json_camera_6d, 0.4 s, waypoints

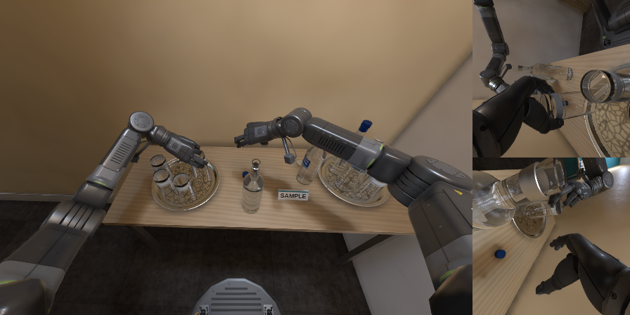R 62 -55 691, -3 13 99, -100 3 -3, 92, tips 15 -7 124, 24 100 126, 7 100 126, -10 40 66, -21 39 59. L -149 9 673, 39 25 88, -76 -45 47, 53, tips 17 -11 125, 24 -79 125, 7 -79 125, -10 -43 56, -22 -42 51. Base. Head 0 47. Camera 699, 0 -67 -74
{"right": {"position": [0.062, -0.055, 0.691], "rotation": [0.039, 0.990, -0.134, -0.999, 0.035, -0.034], "gripper": 0.092, "thumb": [0.015, -0.007, 0.124], "index": [0.024, 0.100, 0.126], "middle": [0.007, 0.100, 0.126], "ring": [-0.010, 0.040, 0.066], "little": [-0.021, 0.039, 0.059]}, "left": {"position": [-0.149, 0.009, 0.673], "rotation": [-0.515, 0.857, -0.014, -0.761, -0.449, 0.467], "gripper": 0.053, "thumb": [0.017, -0.011, 0.125], "index": [0.024, -0.079, 0.125], "middle": [0.007, -0.079, 0.125], "ring": [-0.010, -0.043, 0.056], "little": [-0.022, -0.042, 0.051]}, "base": [0.000, 0.000, 0.000], "head": [-0.001, 0.821]}

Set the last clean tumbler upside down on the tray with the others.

{"right": {"position": [0.062, -0.056, 0.690], "rotation": [0.038, 0.990, -0.134, -0.999, 0.033, -0.035], "gripper": 0.092, "thumb": [0.015, -0.007, 0.125], "index": [0.024, 0.100, 0.126], "middle": [0.007, 0.100, 0.126], "ring": [-0.010, 0.040, 0.065], "little": [-0.021, 0.039, 0.058]}, "left": {"position": [-0.150, 0.011, 0.676], "rotation": [-0.548, 0.837, 0.011, -0.745, -0.494, 0.448], "gripper": 0.038, "thumb": [0.019, -0.060, 0.108], "index": [0.021, -0.054, 0.119], "middle": [0.006, -0.054, 0.117], "ring": [-0.011, -0.042, 0.056], "little": [-0.021, -0.042, 0.051]}, "base": [0.000, 0.000, 0.000], "head": [0.000, 0.820]}
